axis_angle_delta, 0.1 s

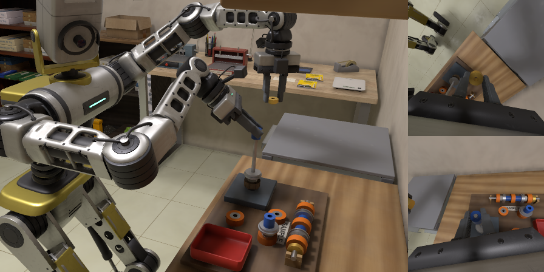R 523 49 195, 75 16 -64, 21 -98 0, 22. L 537 199 234, 0 0 -100, 90 44 0, 29. Base. Camera 648 -786 554, -27 87 -41, 95 31 2

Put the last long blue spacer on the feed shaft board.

right position: 0.7 -0.8 3.8; rotation: -0.16 -0.71 -0.68 0.1; gripper: 0.0
left position: 0.0 0.0 0.0; gripper: 0.0
base: 0.0 0.0 0.0
